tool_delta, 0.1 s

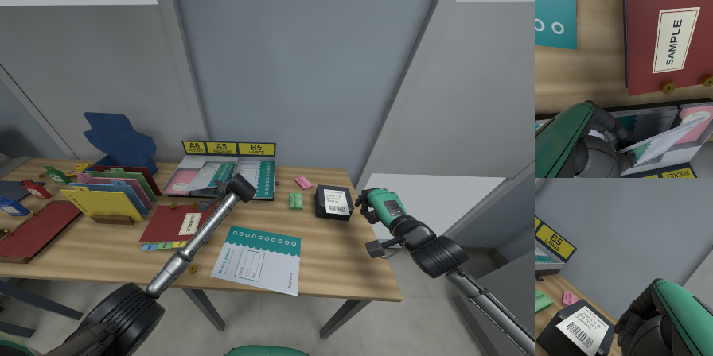R 274 409 357, -7 78 63, -9 -63 77, 0, tips 21 44 80, 17 47 124, 6 44 75, -10 40 66, -22 39 60. L -183 441 485, -58 7 81, -10 -99 1, 0, tips 16 -38 125, 24 -51 125, 6 -53 125, -10 -43 56, -22 -42 51. Base. Head 3 38. Camera 1404, 0 65 76, 100 0 0

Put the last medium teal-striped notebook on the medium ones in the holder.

R500500500t500499500i500501500m500500500r500500500l500500500 L500494500504501506500t504478491i497511495m500507497r500500500l500500500 B500500500 E501500
